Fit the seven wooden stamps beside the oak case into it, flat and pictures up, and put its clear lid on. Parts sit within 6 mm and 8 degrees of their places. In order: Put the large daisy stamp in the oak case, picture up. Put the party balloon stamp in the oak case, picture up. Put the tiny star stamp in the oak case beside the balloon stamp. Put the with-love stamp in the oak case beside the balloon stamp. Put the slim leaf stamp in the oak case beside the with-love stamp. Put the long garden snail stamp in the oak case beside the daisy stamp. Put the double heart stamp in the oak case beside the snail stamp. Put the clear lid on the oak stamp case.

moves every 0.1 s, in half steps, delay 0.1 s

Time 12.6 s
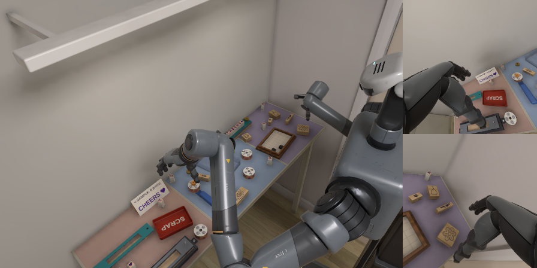C540 R619731548501600501527499596096t517487622i529606623m506607625r487540567e669719464 L471677408499600500584501446096t517513622i529394623m506393625r482393621e511685324

hold
R499500498498500501500
hold
R500498500500500500500
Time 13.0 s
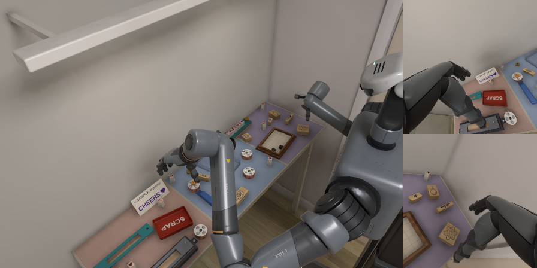C540 R619731547500600500528500596096t517487622i529606623m506607625r487540567e669719464 L471677408499600500584501446096t517513622i529394623m506393625r482393621e511685324

hold
hold
R498516508t500505501i500496501m500495500
R497534518t500510502i499490501m500489500
R496550521t500512502i499493501m500488500
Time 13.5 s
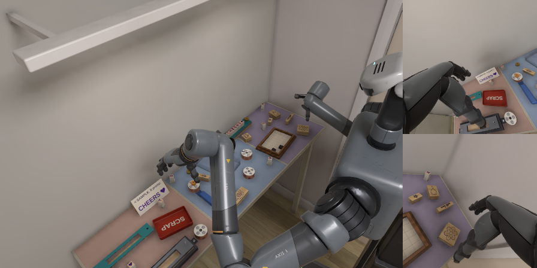C540 R618733549500600500528500596096t517489622i529603624m506604625r487540567e668719464 L471677408499600500584501446096t517513622i529394623m506393625r482393621e511685324

R497558518t500505501i500495500m500495500
R498564513i500496500m500497500
R500566507t500498500m500498500e504502486
R501560502e506502487
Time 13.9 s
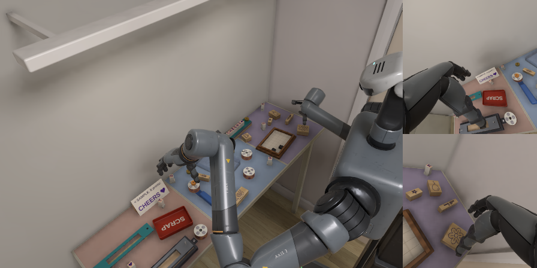C540 R618747552500600500528500596081t517497625i528594625m506595625r487540567e668720462 L471677408499600500584501446096t517513622i529394623m506393625r482393621e511684324

R500548500t500501499e502502487
R500526500t500503499
R500508500t500503500
Rt500504501i500497500m500497500r500500499
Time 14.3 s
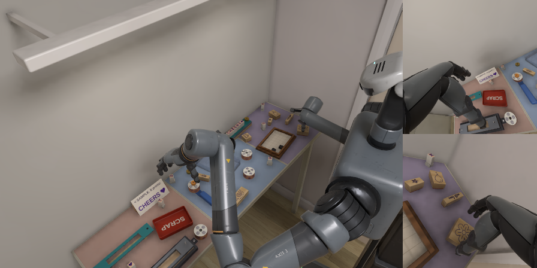C540 R618755552500600500528500596078t517499624i528594625m506594625r487540567e668721460 L471677408499600500584501446096t517513622i529394623m506393625r482393621e511684324

Rt500501500i500500499m500499500r500499500
R502500499t500502500i500498500m500498500r500499500
R503508494t500502499i499494500m500495500r500500501
R504516491502502499500t500503500r500501500
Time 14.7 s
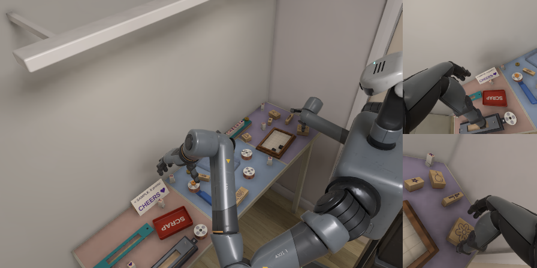C540 R618756552500600500528500596072t517502624i528590625m506591625r487540567e668721459 L471677408499600500584501446096t517513622i529394623m506393625r482393621e511684324

R505524492t500504500i499494500m500495500
R502528496t500505500i499495500m500495500
R500522500i499495500m500495500
R500512500t500504500i500495500m500495500
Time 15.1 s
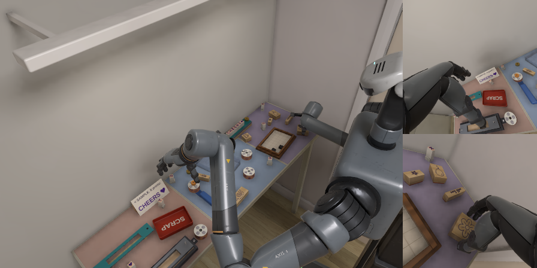C540 R619761551500600501528499596060t517507624i527583625m506584625r487541567e668721457 L471677408499600500584501446096t517513622i529394623m506393625r482393621e511684324

R500504500t499504500i500495500m500495500
Rt499500500i500499500m500495500
Rt500501500m500499500
Rt501506500i500498500m500498500r500500499
Rt501513500i500495500m500496499r500500497
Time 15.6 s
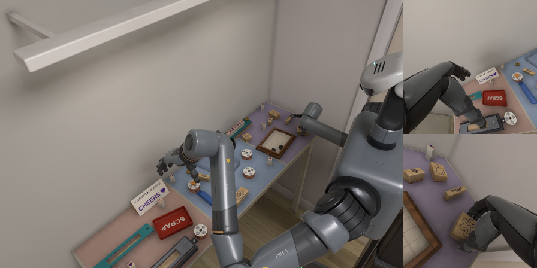C540 R619762551500600501528499596057t517507624i527581625m506581625r487541567e668721457 L471677408499600500584501446096t517513622i529394623m506393625r482393621e511684324

R500498500t501515499i499493499m500494498
R500488500r500500497
R500474500t501514499i499492499m500493499r500500497
R500460500r500500497
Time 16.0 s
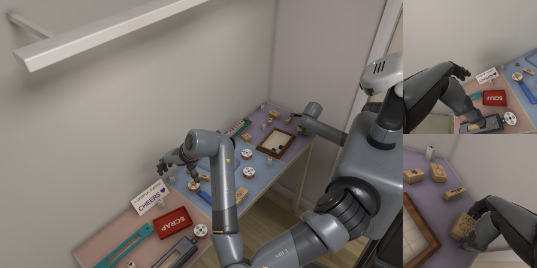C540 R619759551500600501528499596055t517509624i527580624m506580624r487541563e668721457 L471677408499600500584501446096t517513622i529394623m506393625r482393621e511684324

R500450500r500500497
R495444499500490500500r500500497e513490518
R489440497499480498500
R481448495499472498500r500501497
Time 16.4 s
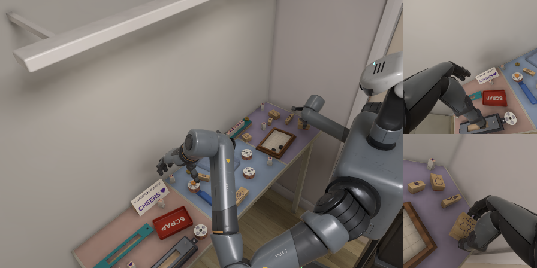C540 R618747550501600501521499598055t517509624i527580624m506580625r487541559e671719461 L471677408499600500584501446096t517513622i529394623m506393625r482393621e511685324

R468460493500466500500
R461474493500464500500
R456482493498464501500
R456488493498466501500
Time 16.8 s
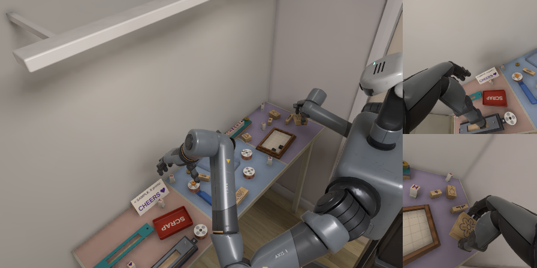C540 R610741549501600500495500600055t517509624i527580624m506580625r487542557e673717464 L471677408499600500584501446096t517513622i529394623m506393625r482393621e511685324

R456492493501466502500r500501499
R458496492501464502500
R458498492500464500500
R459500494500466500500e506484522
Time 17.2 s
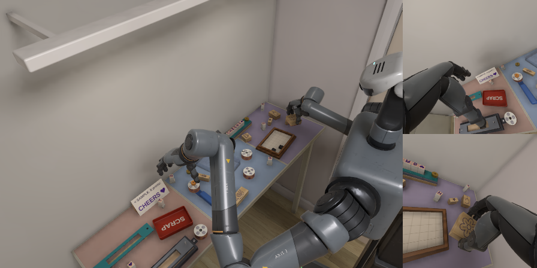C540 R600740548501600500468500595055t517509624i527580624m506580625r486543556e673715468 L471677408499600500584501446096t517513622i529394623m506393625r482393621e511685324

R459502494500466500500
R458504492500464500500
R458508492501464502500
R458514492499466503500
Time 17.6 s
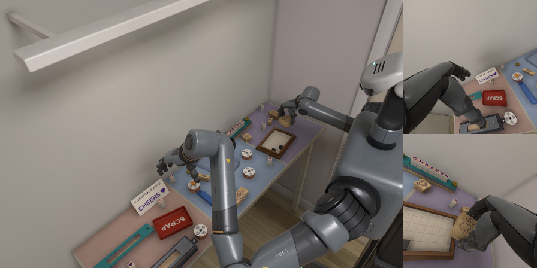C540 R592741546501600501447500585055t517509624i527580624m506580625r486543556e674713472 L471677408499600500584501446096t517513622i529394623m506393625r482393621e511684324

R459520494498466501500
R466530494500466500500
R475538496500468500500
R485540497500478500500
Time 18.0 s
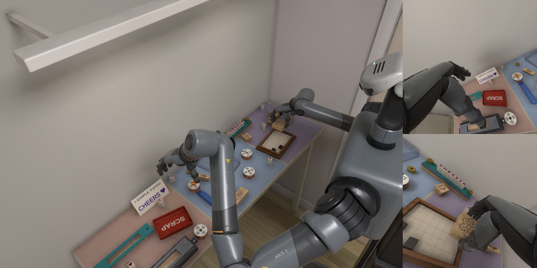C540 R583748545501600500425501566055t517509624i527580624m506580625r486543556e672710477 L471677408499600500584501446096t517513622i529394623m506393625r482393621e511684324

R495534499501488502500
R500520500
R502506499
R502498499500500500500
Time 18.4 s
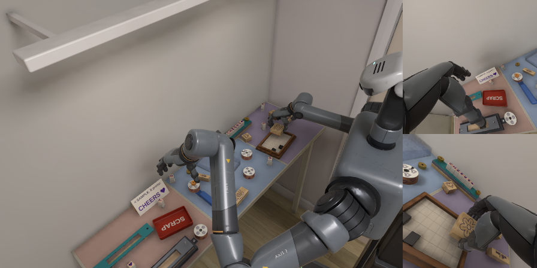C540 R582753545500600500421500561055t517509624i527580624m506580625r486543556e672711476 L471677408499600500584501446096t517513622i529394623m506393625r482393621e511684324

hold
R500500500
R500502496
R500504493
R500506493
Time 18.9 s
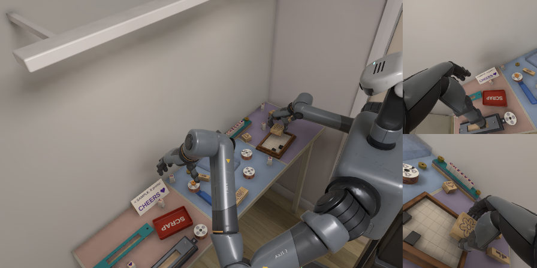C540 R582753544500600500421500561055t517509624i527580624m506580625r486543556e672711476 L471677408499600500584501446096t517513622i529394623m506393625r482393621e511684324

R500508496
R499508498
R500510500
R500512500
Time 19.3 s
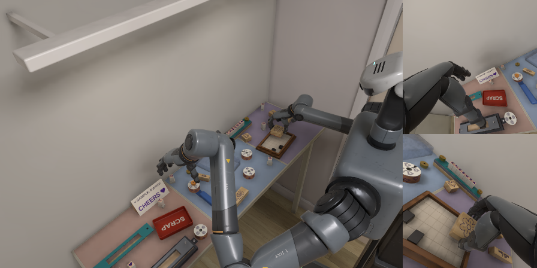C540 R582755543500600500421500561055t517509624i527580624m506580625r486543556e672711475 L471677408499600500584501446096t517513622i529394623m506393625r482393621e511684324

R500512500
R501508502
R501506506
R500504504
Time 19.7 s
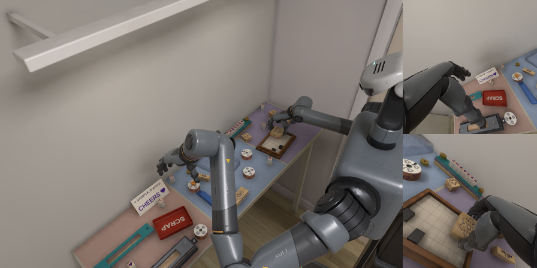C540 R582757544500600500421500561055t517509624i527580624m506580625r486543556e672712475 L471677408499600500584501446096t517513622i529394623m506393625r482393621e511684324

R499502503
hold
hold
hold
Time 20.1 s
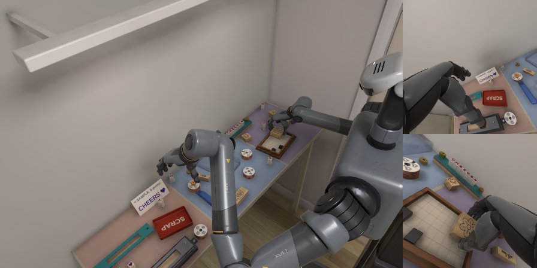C540 R582758544500600500421500561055t517509624i527580624m506580625r486543556e671712475 L471677408499600500584501446096t517513622i529394623m506393625r482393621e511684324

R502502499t500507500i500496500m500496499
Rt501500500i500499500m500499500
Rt500499500i500501500m500501500
R500500500t500499500i500502500m500502500
R500496500t500498500i500502500m500503500
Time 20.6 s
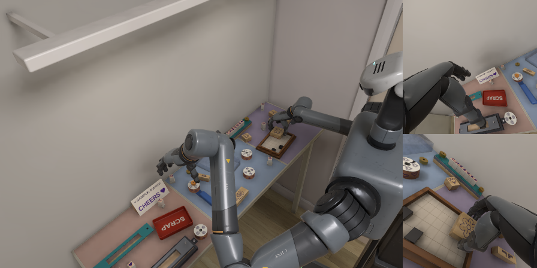C540 R582758544500600500421500561058t517507624i527581625m506582625r486543556e672712475 L471677408499600500584501446096t517513622i529394623m506393625r482393621e511684324

R500490500t500498500i500503500m500503500
R500478500t500493500i501510500m500510500r500499504
R500464500t500493500i501511500m500510500r500499505
R500452504500504500500t500496500r500499505
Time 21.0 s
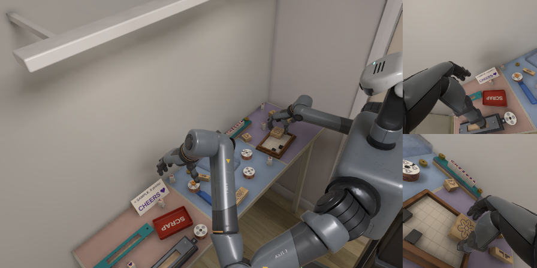C540 R582754544500600500421500561073t517501624i528591625m506591625r487542559e672711476 L471677408499600500584501446096t517513622i529394623m506393625r482393621e511684324

R502446515500506500500r500499506
R503446540500508500500r500499505
R504454562500512500500r500499504
R507466582500514500500
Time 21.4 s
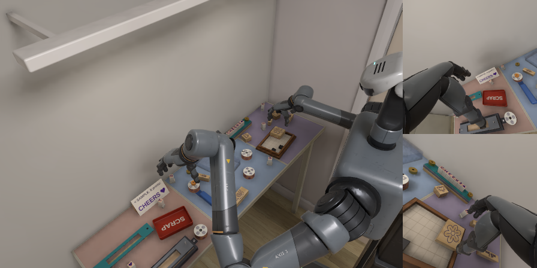C540 R583742552500600501425500567077t517500624i528594625m506593625r487540565e670708482 L471677408499600500584501446096t517513622i529394623m506393625r482393621e511684324

R509480594500516500500r500500501
R512492602500516500500
R511502601500516500500
R508512595500516500500
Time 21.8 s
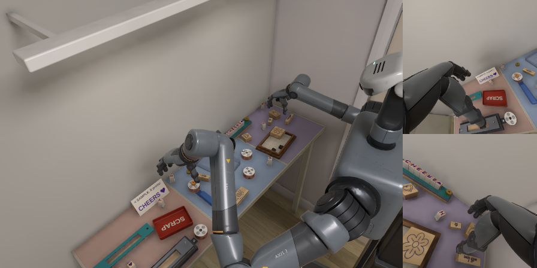C540 R585740574500600500434501575077t517500624i528594625m506593625r487540566e661705492 L471677408499600500584501446096t517513622i529394623m506393625r482393621e511684324

R508524584500514500500
R507538563503512501500
R505550539503510501500
R501552518
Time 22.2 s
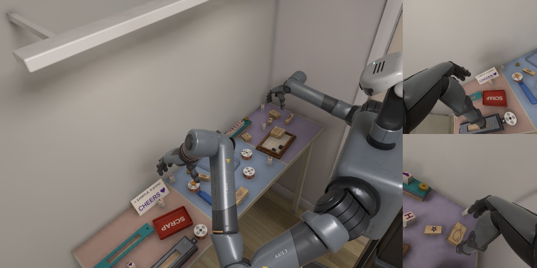C540 R586747588500600499440501580077t517500624i528594625m506593625r487540566e654703496 L471677408499600500584501446096t517513622i529394623m506393625r482393621e511684324

R500544504
R500526500
hold
hold
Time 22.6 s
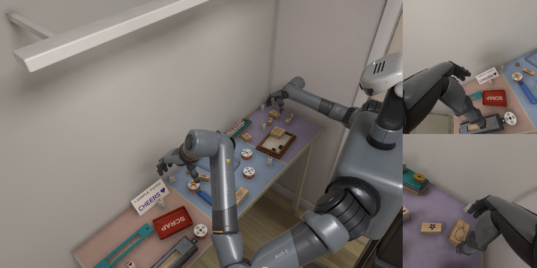C540 R586754589500600500441500581077t517500624i528594625m506593625r487540566e650705496 L471677408499600500584501446096t517513622i529394623m506393625r482393621e511684324

hold
R501516497t500505500i499494500m500495500
R500532496499502498500
R500536496i499495500m500495500
R499528498t500504500i499495500m500495500
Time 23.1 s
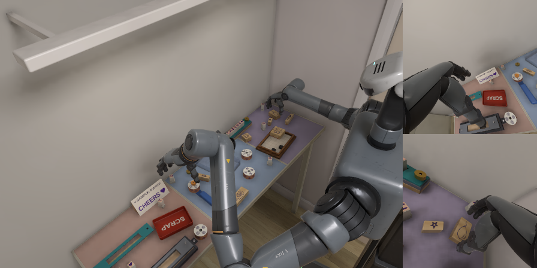C540 R586759588501600499442501581068t517504624i527588625m506589625r487540566e649706495 L471677408499600500584501446096t517513622i529394623m506393625r482393621e511684324

R500520500t500504500i499495500m500495500
R500510500t500504500i499495500m500495500
R500504500t500504500i500495500m500495500
Rt500504500i500495500m500495500
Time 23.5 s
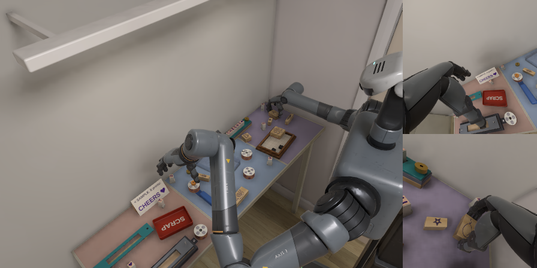C540 R586762588501600499442501581058t517508624i527583625m506583625r487540566e648707495 L471677408499600500584501446096t517513622i529394623m506393625r482393621e511684324

Rt500499500i500500501m500498500
Rt500505500i500498500
Rt500511500i500496500m500497499r500500497
R500498500t500515499i500494499m500494499
R500488500r500500497
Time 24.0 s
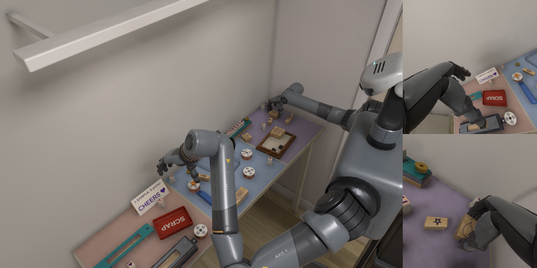C540 R586762588501600499442501581055t517510624i527581625m506581625r487540564e648707495 L471677408499600500584501446096t517513622i529394623m506393625r482393621e511684324

R500474500t501514499i499492499m500493499r500500497
R500460500r500500497
R501450497r500500497
R500440493500498500500r500500497
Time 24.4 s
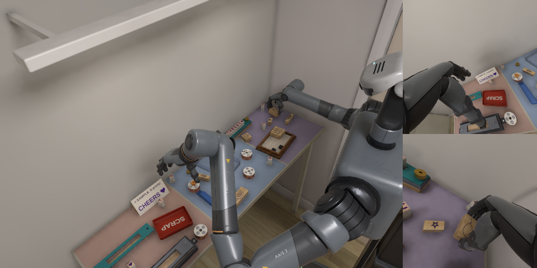C540 R586755588501600500442501582055t517510624i527581625m506581625r487540561e650705495 L471677408499600500584501446096t517513622i529394623m506393625r482393621e511684324

R497436483500496500500
R489440458500492500500r500501498
R484454430500490500500
R481470413500490500500
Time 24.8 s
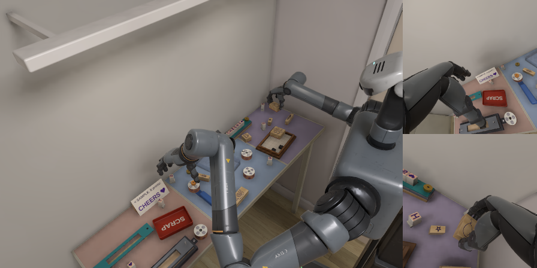C540 R584742579501600500438500578055t517510624i527581625m506581625r487541558e657705494 L471677408499600500584501446096t517513622i529394623m506393625r482393621e511684324

R480484403500488500500t502514499r500501499
R478496399499488498500
R478502399497488499500
R477504398498486501500
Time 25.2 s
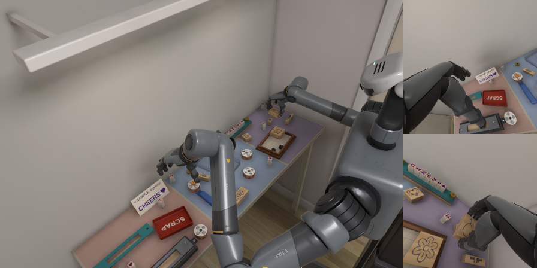C540 R580740561501600501432500574055t517510624i527581625m506581625r487542557e663708488 L471677408499600500584501446096t517513622i529394623m506393625r482393621e511684324

R478502399498486501500
R478506399498488501500
R480510403500488500500
R481518413499490498500e517508474
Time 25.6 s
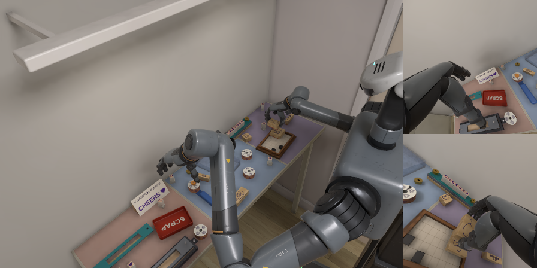C540 R575741536500600501425499566055t517510624i527581625m506581625r487542557e670712477 L471677408499600500584501446096t517513622i529394623m506393625r482393621e511684324

R482526427497492499500
R486534445498492501500
R493540465500494500500
R496540481500496500500
